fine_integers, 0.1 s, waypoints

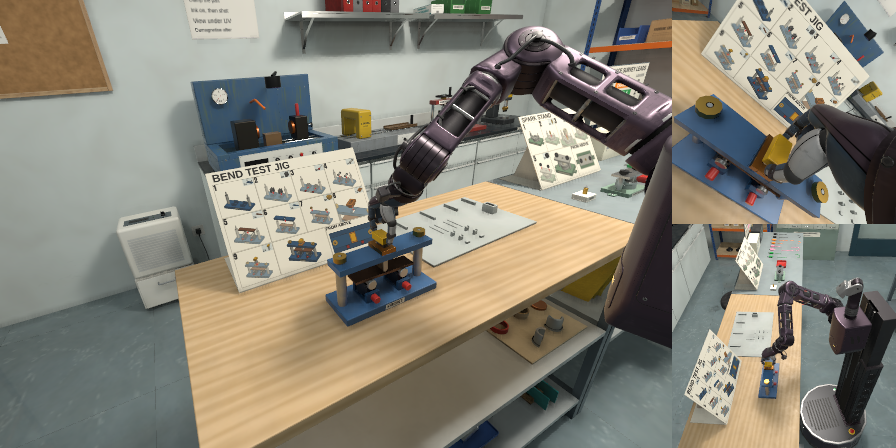R 495 38 156, 0 2 -100, 96 -27 0, 24, tips 13 13 104, 12 62 105, 6 38 53, -9 36 47, -18 35 43. Base. Camera 115 511 472, 67 -61 -43, -69 -72 -6
49530,3756,15625,-24928,-18910,-225,2445,1254,1316,10440,1187,6249,10527,562,3793,5316,-890,3584,4733,-1819,3472,4311,0,0,0

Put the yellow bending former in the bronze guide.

49518,3758,15631,-24952,-18951,-299,3014,1254,816,10440,1187,6749,10527,564,3797,5311,-909,3610,4722,-1747,3377,4394,-28,-11,-1
